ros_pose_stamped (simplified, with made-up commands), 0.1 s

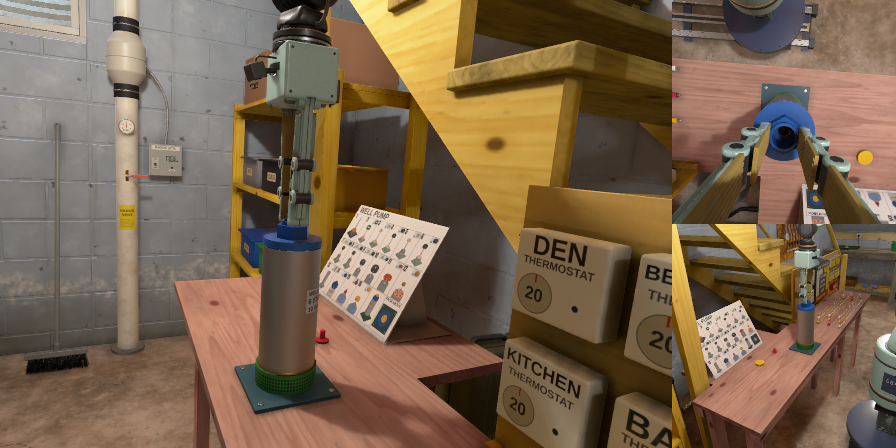R 176 -505 303, 0 0 -100, 100 -3 0, 39. Camera -472 -287 386, 90 -41 -15, -40 -91 7
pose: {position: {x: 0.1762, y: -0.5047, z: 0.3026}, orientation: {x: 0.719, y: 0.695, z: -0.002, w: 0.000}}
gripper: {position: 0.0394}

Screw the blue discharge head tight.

pose: {position: {x: 0.1758, y: -0.5049, z: 0.3026}, orientation: {x: 0.751, y: 0.660, z: -0.001, w: 0.000}}
gripper: {position: 0.0269}
